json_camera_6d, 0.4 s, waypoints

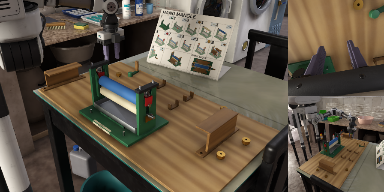R -141 -171 1240, 0 87 49, 73 -33 59, 44. Base. Camera 609, 0 -87 -49
{"arm": {"position": [-0.141, -0.171, 1.240], "rotation": [-0.680, -0.358, 0.640, 0.734, -0.329, 0.595], "gripper": 0.044}, "base": [0.000, 0.000, 0.000]}

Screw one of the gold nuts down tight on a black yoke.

{"arm": {"position": [-0.128, -0.151, 1.337], "rotation": [-0.989, -0.074, 0.129, 0.148, -0.493, 0.857], "gripper": 0.044}, "base": [0.000, 0.000, 0.000]}
